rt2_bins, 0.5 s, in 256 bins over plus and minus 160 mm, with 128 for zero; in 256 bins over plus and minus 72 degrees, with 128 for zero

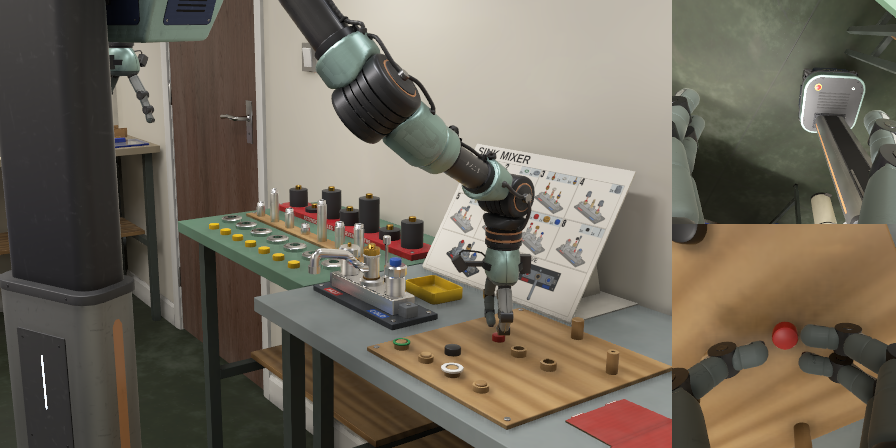R 309 -561 19, 0 0 -100, 88 47 0, 22, tips 0 -20 129, 12 20 131, -12 18 131. L 411 361 322, 0 0 -100, 0 -100 0, 126, tips 0 75 145, 12 -74 147, -12 -74 147. Base. Camera -973 -981 531, 84 48 -24, 50 -87 0

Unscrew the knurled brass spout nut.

0 128 128 137 128 128 128 210 128 128 128 128 127 128 128 128 128 128 128 128 128 128 128 0 128 128 128 128 128 128 128 128 128 128 128 128
